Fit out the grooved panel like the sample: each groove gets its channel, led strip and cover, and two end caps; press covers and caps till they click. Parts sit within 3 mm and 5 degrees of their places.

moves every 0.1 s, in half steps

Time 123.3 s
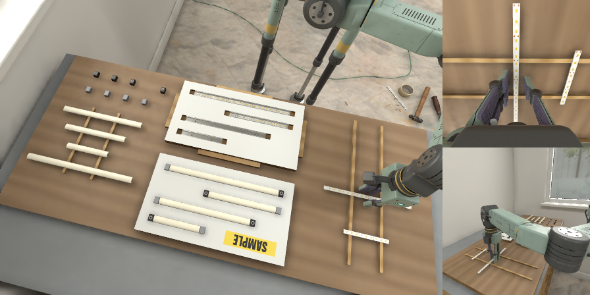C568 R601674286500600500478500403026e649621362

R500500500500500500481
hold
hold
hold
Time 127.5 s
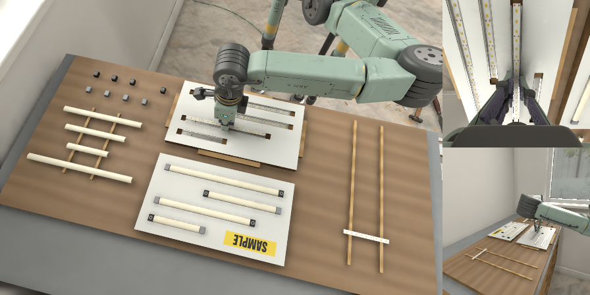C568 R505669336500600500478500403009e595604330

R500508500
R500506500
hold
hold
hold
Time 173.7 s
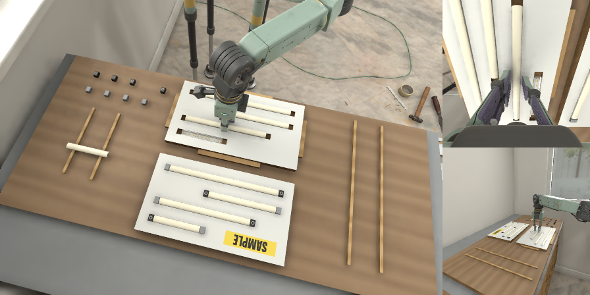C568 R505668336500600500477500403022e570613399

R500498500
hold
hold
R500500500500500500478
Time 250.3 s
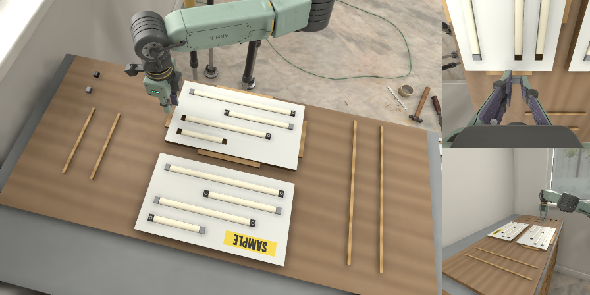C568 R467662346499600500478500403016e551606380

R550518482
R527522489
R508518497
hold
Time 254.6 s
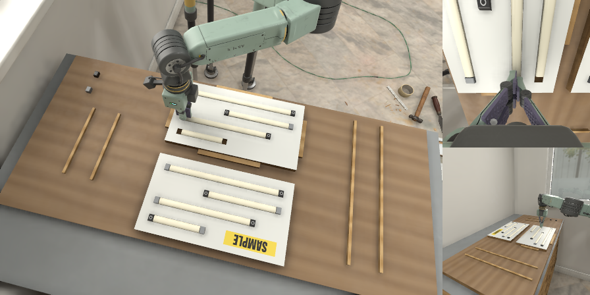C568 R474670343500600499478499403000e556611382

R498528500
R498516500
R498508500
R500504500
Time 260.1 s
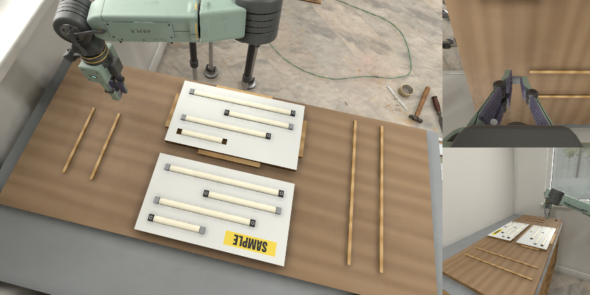C568 R430661355499600500478499403016e518601364

R606500458
R608500456
R608500456
R608500456
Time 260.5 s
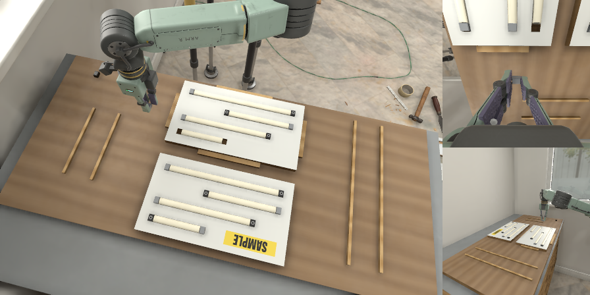C568 R453661346499600500477500403016e538603371

R608500456
R606500456
R606500458
R606500458
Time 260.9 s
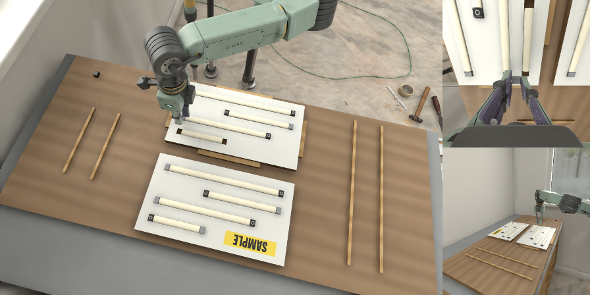C568 R476661336499600500477500403016e553607381

R606498458
R606502458
R597506461
R578510467
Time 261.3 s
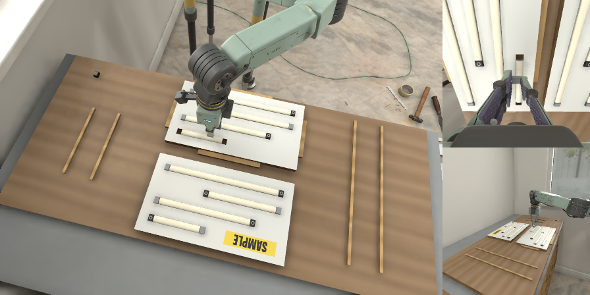C568 R497662328499600500478500403016e562610389

R561516475
R538520484
R517520492
R504514498
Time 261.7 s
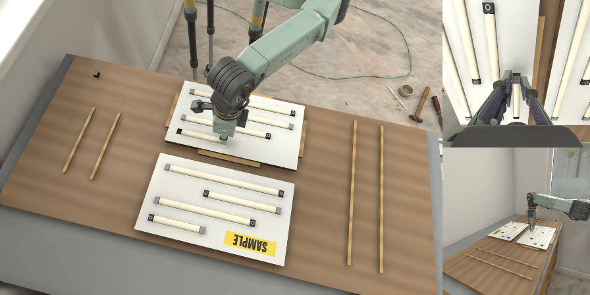C568 R504666325500600500478500403016e565613392

R500504500
hold
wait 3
R500508500
R500514500
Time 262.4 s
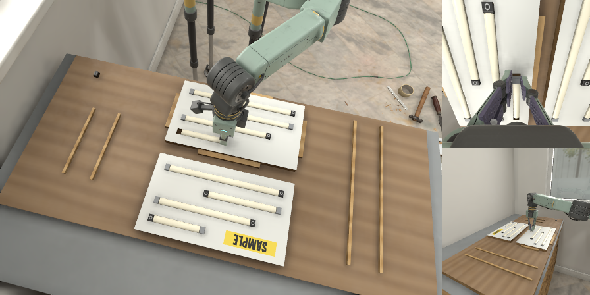C568 R504666325500600500478500403016e565613392

R500514500
R500512500
R500510500
R500510500
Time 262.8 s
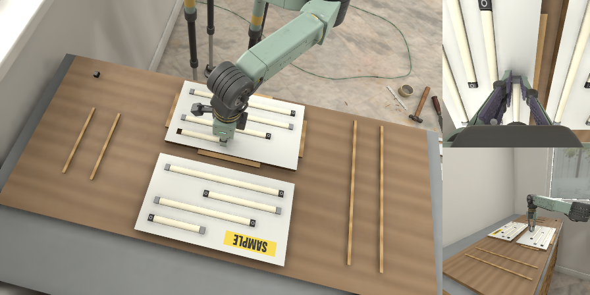C568 R504669325500600500478500403016e565614391

R500510500
R500506500
hold
hold
R500502500500500500510
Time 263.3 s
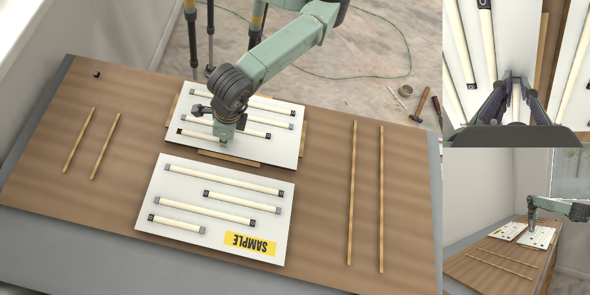C568 R504670325500600500478500403016e565615391

R500502500500500500505
hold
hold
R500496500
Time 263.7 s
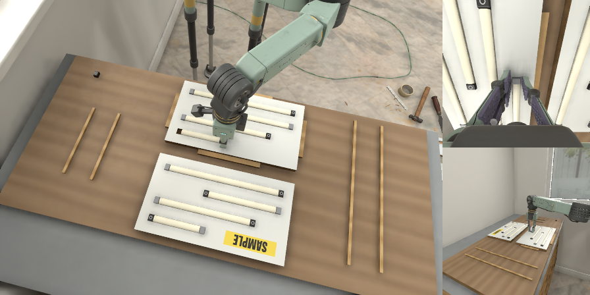C568 R504670325500600500478500403021e565615391

R500490500
R500486500
R500488500
R500494500
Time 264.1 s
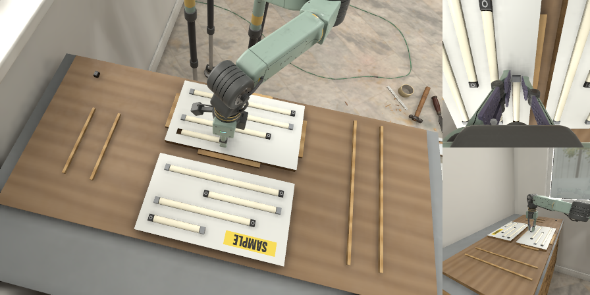C568 R504668325500600499478499403021e565614392

R500498500
hold
hold
R500500500500500500479
hold
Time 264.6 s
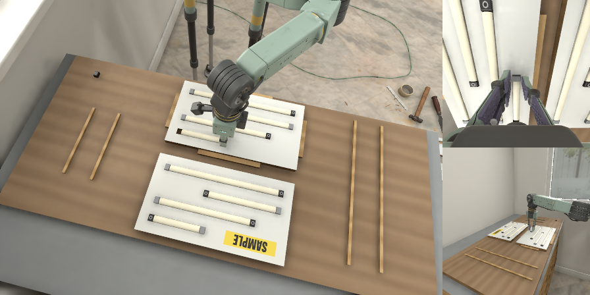C568 R504668325500600500478500403020e565614392

hold
hold
hold
hold
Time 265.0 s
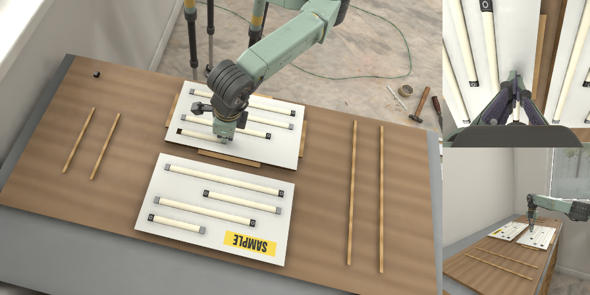C568 R504668325500600500478500403000e565614392

R500504500
R500510500e500514496
R500518500e500516496
R500520500
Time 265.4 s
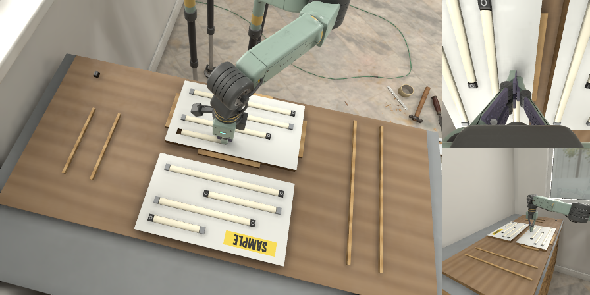C568 R504669325500600500477500403000e565616391

R500524500
R500530500
R500534500
hold
R500528500
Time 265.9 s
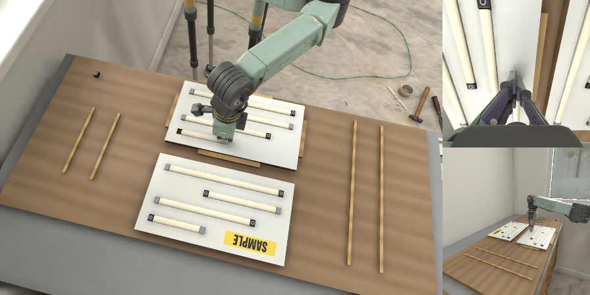C568 R504670325500600499477499403000e565616391

R500518500
R500510500
R500504500502500500500
R500502500
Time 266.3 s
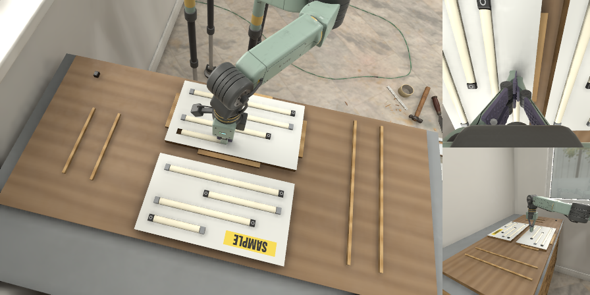C568 R504669325500600500477500403000e565616391

hold
hold
R498488502500500500524
R489474507
R463464522
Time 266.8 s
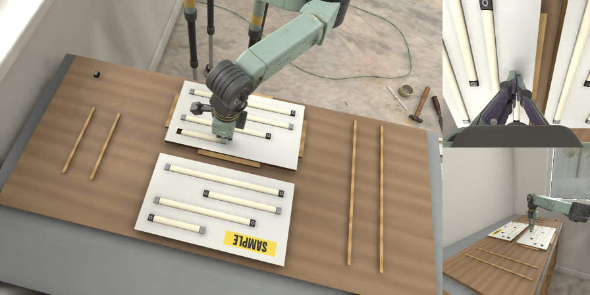C568 R503667325500600500477500403002e565614391

R435466537
R414478546
R403490553
R403500555
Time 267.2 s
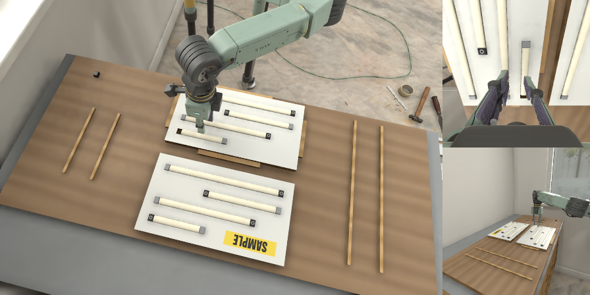C568 R487662335500600500477500403030e560609387

R401502555
R399502557
R401502555
R399502557
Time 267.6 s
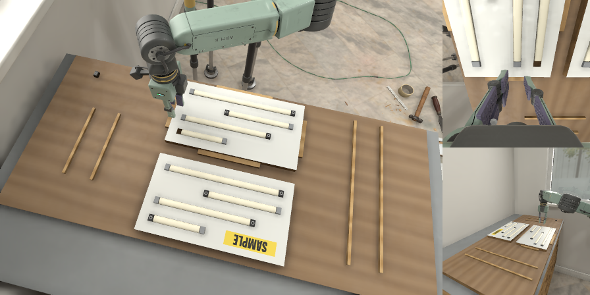C568 R465662347500600499477500403030e550606379

R401502555
R401502557
R401502555
R401502555
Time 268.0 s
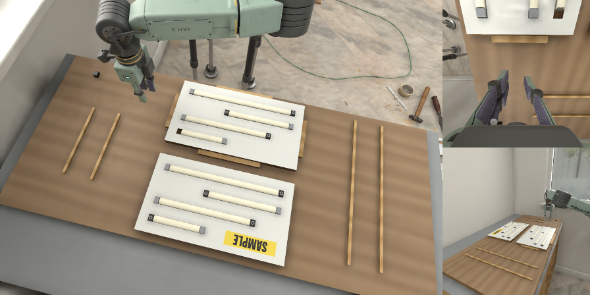C568 R445663359501600500477500403030e534602370

R399500557
R401500555e404508463
R399502555e396524462
R405504551e401518472
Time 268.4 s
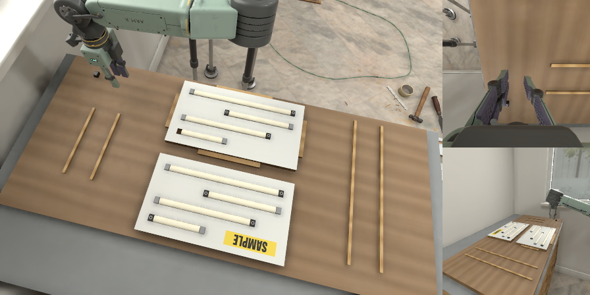C568 R423663371501600500477500403030e513603362

R410502550
R423500543
R437500537
R459502523
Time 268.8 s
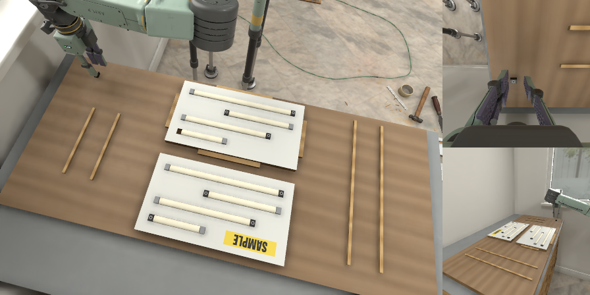C568 R407663380501600500477500403030e494602360

R474500515
R485500506
hold
hold
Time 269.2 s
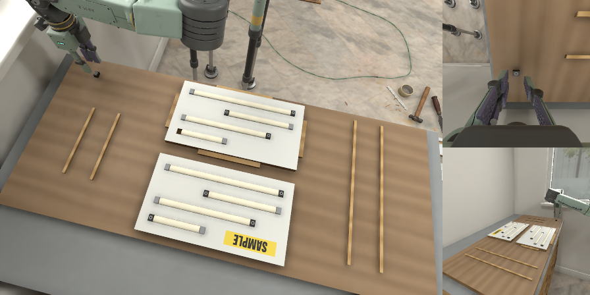C568 R403663382500600500477500403030e490602360

hold
R502510500
R500522500
R500536500
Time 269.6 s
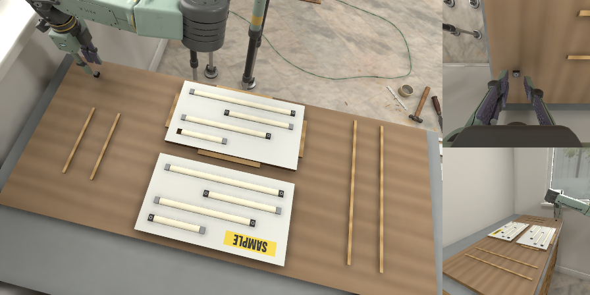C568 R403665382500600500477500403030e490603360

R500542500
R500534500
R500520500
R500510500
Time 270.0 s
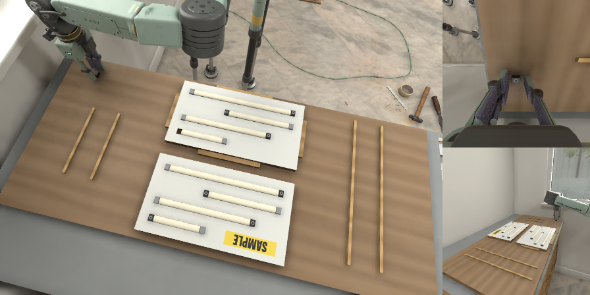C568 R403672382500600500477500403030e490606359

hold
hold
hold
R500500500500500500470
hold
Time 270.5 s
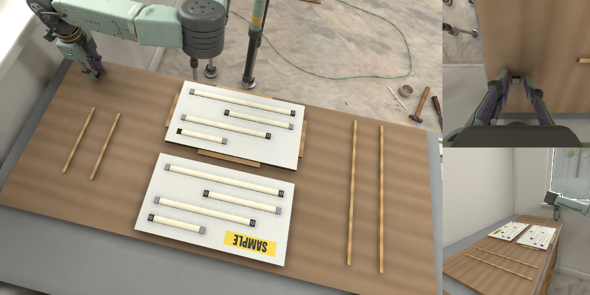C568 R403673382500600500477500403028e490606359

hold
hold
hold
hold
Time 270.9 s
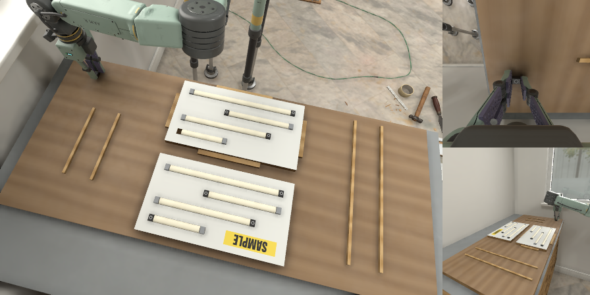C568 R403673382500600500477500403017e490606359

hold
hold
R500492500
R502478498
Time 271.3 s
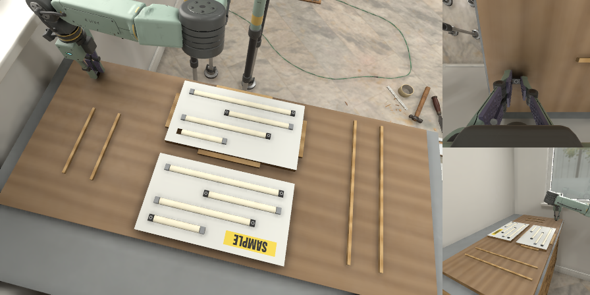C568 R403672382500600500477500403016e490606359

R515462490
R535450474
R559452457
R577470444
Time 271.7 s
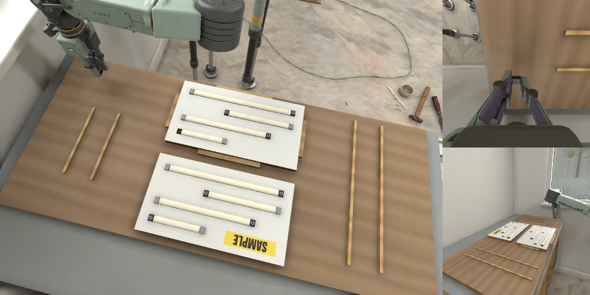C568 R412662376499600500477500403016e499602360

R588486436
R590494434
R592498434
R592500434
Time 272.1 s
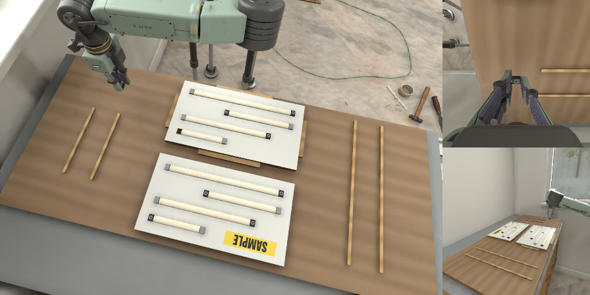C568 R431661362499600500477500403016e519604363

R592500434
R590500436
R590500434
R588500434
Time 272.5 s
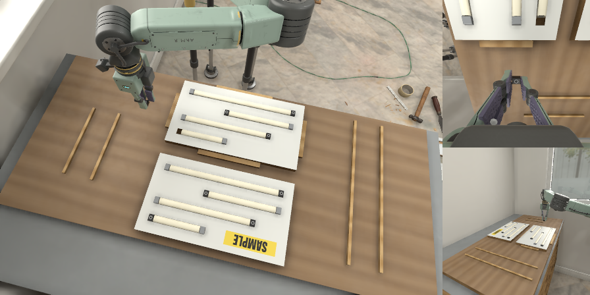C568 R450661348499600500477500403016e536608369

R590500436
R588502438
R575508446
R559514457
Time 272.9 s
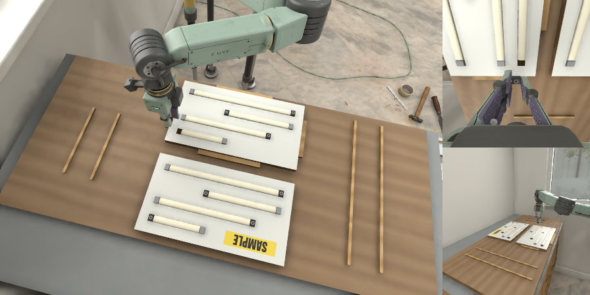C568 R468662335499600500477500403016e547611375

R540520470
R522520484
R507516495
R500508500
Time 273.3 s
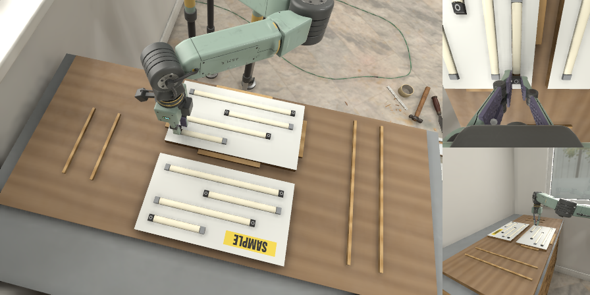C568 R472666332500600500477500403016e550613377

hold
hold
R500506500
R500512500
R500516500
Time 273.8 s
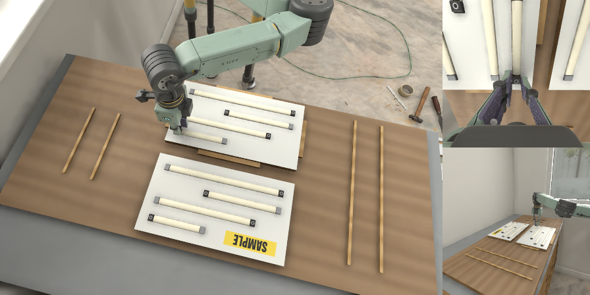C568 R472667332500600500477500403016e550614376

R500512500
R500510500
R500508500
R500508500
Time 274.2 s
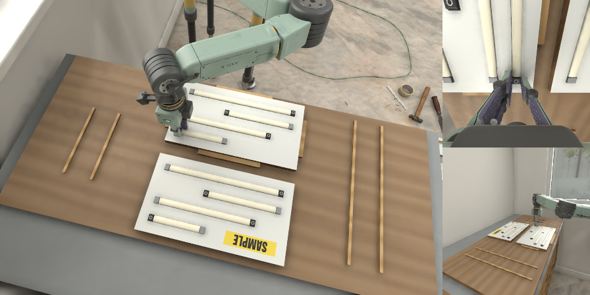C568 R472670332500600500477500403016e550615376

hold
R500502500
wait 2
R500502500500500500510
R500502500500500500505
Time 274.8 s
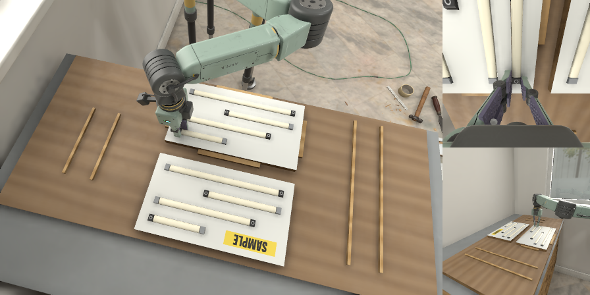C568 R472670332500600500477500403017e550615376

hold
hold
R500496500
R500488500
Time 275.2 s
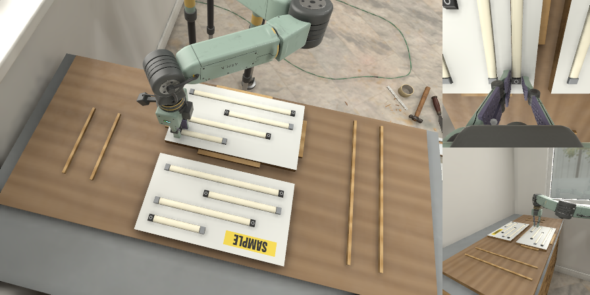C568 R472670332500600500477500403021e550615376

R500484500
R500488500
R500494500
hold
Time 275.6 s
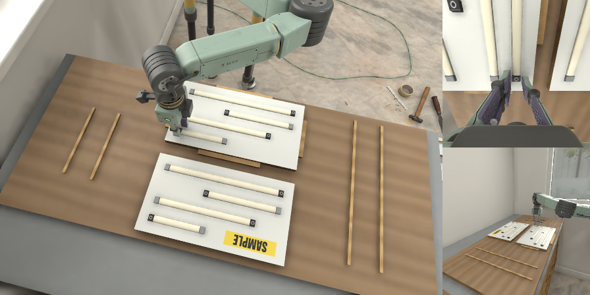C568 R472668332500600500477500403021e550614376

hold
hold
R500500500500500500479
hold
hold
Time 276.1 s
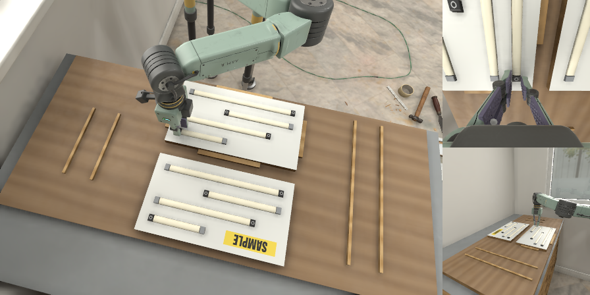C568 R472668332500600500477500403014e550614376

hold
hold
hold
R500504500
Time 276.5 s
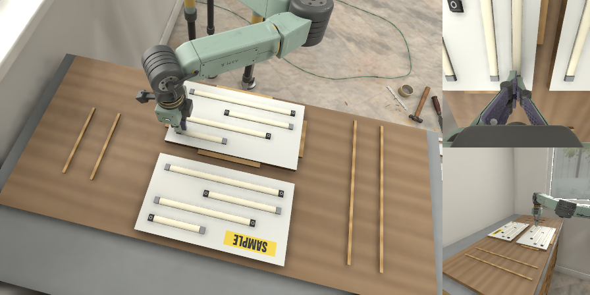C568 R472668332500600500477500403000e550614376

R500510500
R498516500
R498520500
R500524500
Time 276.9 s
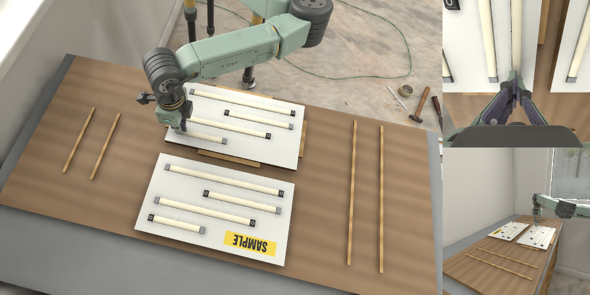C568 R472669332500600499477499403000e550615376

R500532500
R500534500
hold
R500528500
R500516500
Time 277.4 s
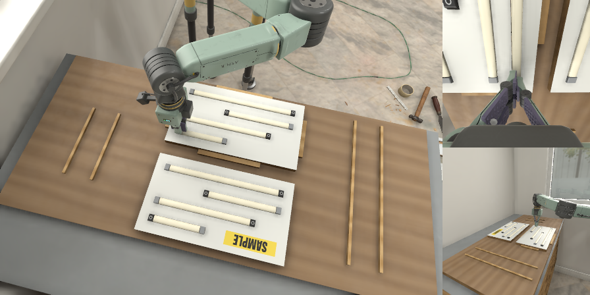C568 R472670332500600499477499403000e550615376

R500508500
R500504500
R500502500
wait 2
R500490500500500500540
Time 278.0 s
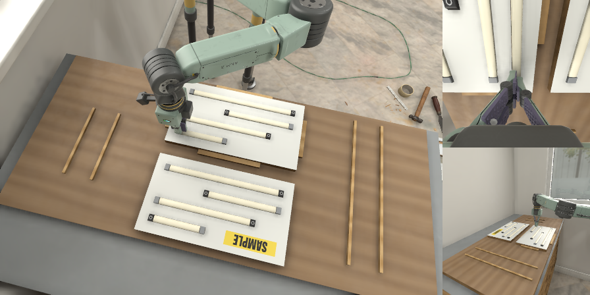C568 R472669332500600500477500403000e550615376

R500474500500500500540
R500446502500500500540e496482502
R501424506500500500540
R503406512500500500540
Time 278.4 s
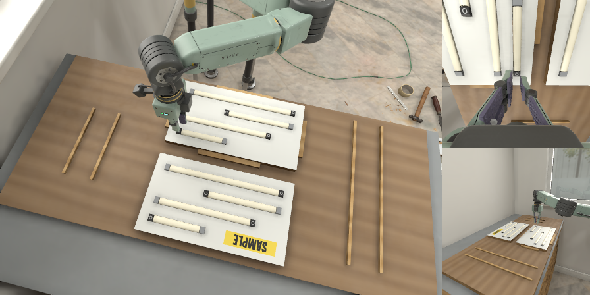C568 R472659333500600500477500403018e550611377

R504400517500500500540
R506406521502500500540
R505416523502500500540
R505428525500500500540
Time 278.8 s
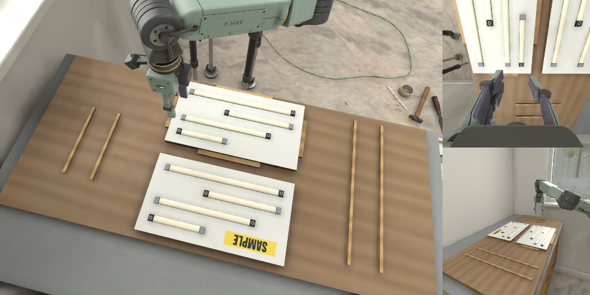C568 R473639337499600500477500403054e549601380

R506444521500500498540
R504462515500500498540
R501478508500500500540
R499490506502500500539
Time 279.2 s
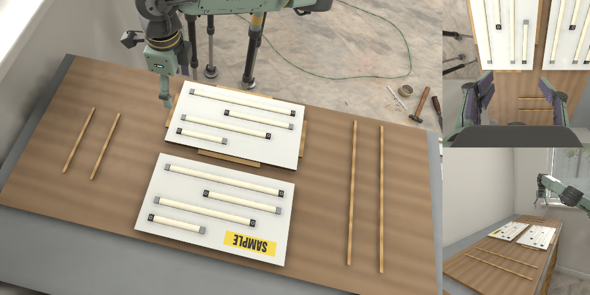C568 R473630340500600499477499403090e549597382

R500498502
R500502500500500500500
hold
hold
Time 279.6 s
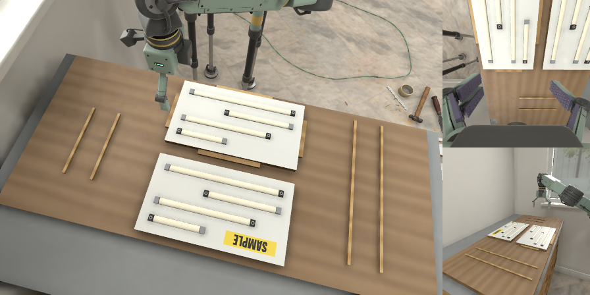C568 R474630341500600500477500403120e549597382

hold
hold
hold
hold
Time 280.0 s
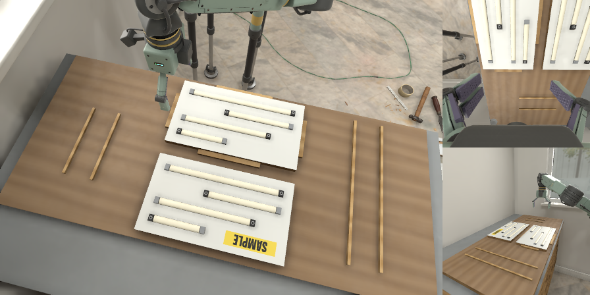C568 R474630341500600500477500403120e549597382

hold
hold
hold
hold
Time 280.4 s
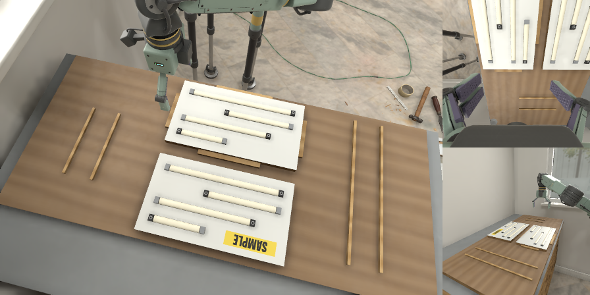C568 R474630341500600500477500403120e549597382

done
